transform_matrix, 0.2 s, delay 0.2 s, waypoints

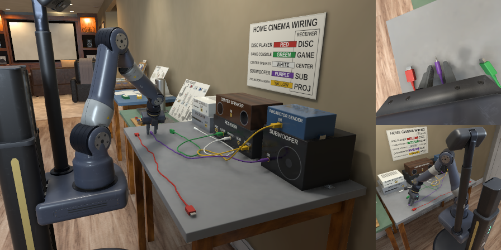R 366 323 15, 1 47 -88, 100 -3 0, 27. Base. Camera 31 -1000 420, 36 89 -26, 93 -38 -1
matrix: 0.026 1.000 0.013 0.366 0.884 -0.029 0.467 0.323 0.467 -0.001 -0.884 0.015; gripper: 0.027
base: 0.000 0.000 0.000

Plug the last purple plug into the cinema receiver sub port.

matrix: 0.027 1.000 0.012 0.366 0.885 -0.029 0.465 0.323 0.465 -0.001 -0.885 0.012; gripper: 0.000
base: 0.001 -0.001 0.000
